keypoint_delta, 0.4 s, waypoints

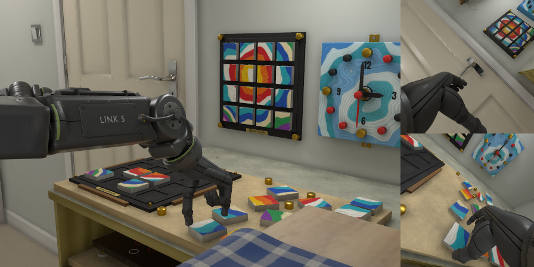R 10 289 688, 0 100 0, 86 0 51, 39, tips 12 4 105, 13 74 105, 5 36 62, -8 34 55, -18 33 50. L -385 213 1406, 59 71 38, -60 71 -38, 81, tips 13 10 103, 18 -89 104, 3 -90 105, -11 -90 102, -24 -88 86. Base. Camera 344, 0 21 98, 100 1 0

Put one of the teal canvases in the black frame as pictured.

R500517502503500503496500498t500500500i500498500m500500500r500501500l500500499 L500500500
